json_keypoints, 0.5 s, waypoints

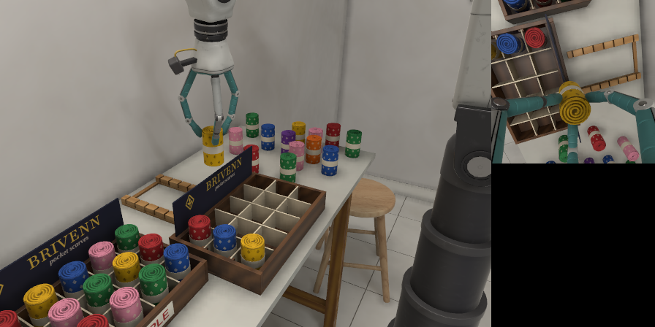R 483 47 218, 12 -9 -99, 72 -68 15, 38, tips 0 -24 198, 23 13 199, -23 13 199. Base. Camera 28 640 531, 48 -75 -46, -85 -53 -2
{"arm": {"points": [468.2, 58.0, 337.0, 462.0, 66.7, 214.0, 503.8, 27.2, 222.8], "thumb": [0.0, -23.9, 198.3], "index": [22.9, 13.3, 199.0], "middle": [-22.7, 12.6, 199.0]}, "base": [0.0, 0.0, 0.000]}

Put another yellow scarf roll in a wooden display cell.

{"arm": {"points": [419.1, 100.8, 286.9, 416.2, 104.1, 165.1, 458.9, 98.3, 171.7], "thumb": [0.0, -13.6, 195.8], "index": [4.2, 4.8, 193.0], "middle": [-3.7, 3.4, 193.0]}, "base": [0.0, 0.4, 0.000]}
